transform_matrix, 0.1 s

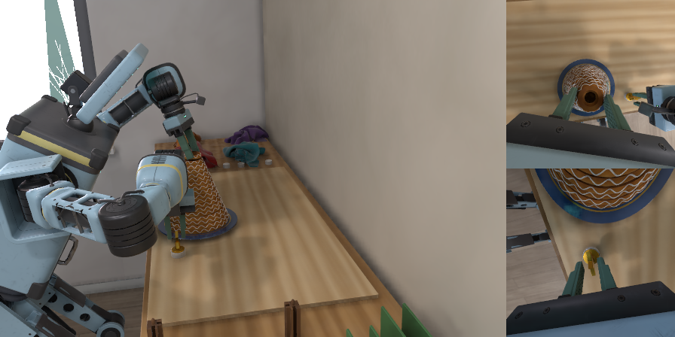R 373 -188 79, 0 8 -100, 100 0 0, 26. L 437 -2 250, 32 -11 -94, -34 -94 0, 50. Base. Camera 410 -1366 652, 14 94 -32, 99 -16 -4
right matrix: -0.001 1.000 -0.003 0.373 0.996 0.001 0.084 -0.188 0.084 -0.003 -0.996 0.079; gripper: 0.026
left matrix: 0.885 -0.338 0.319 0.437 -0.319 -0.941 -0.112 -0.002 0.338 -0.002 -0.941 0.250; gripper: 0.050
base: 0.000 0.000 0.000

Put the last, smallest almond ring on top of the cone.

right matrix: -0.001 1.000 -0.001 0.373 0.996 0.001 0.085 -0.188 0.085 -0.001 -0.996 0.067; gripper: 0.023
left matrix: 0.885 -0.339 0.319 0.437 -0.319 -0.941 -0.113 -0.001 0.339 -0.002 -0.941 0.247; gripper: 0.045
